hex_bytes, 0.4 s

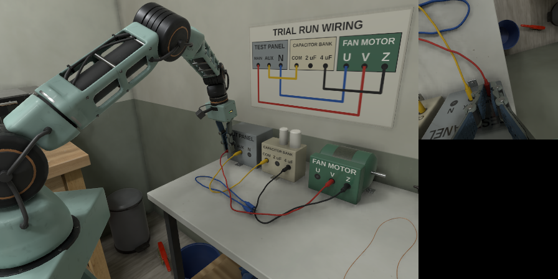R 44 379 928, 13 98 12, -67 0 74, 11. Base. Camera 447, -3 35 94, 100 8 0

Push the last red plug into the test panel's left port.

88B7FF7FA802857804FFF8038037FF
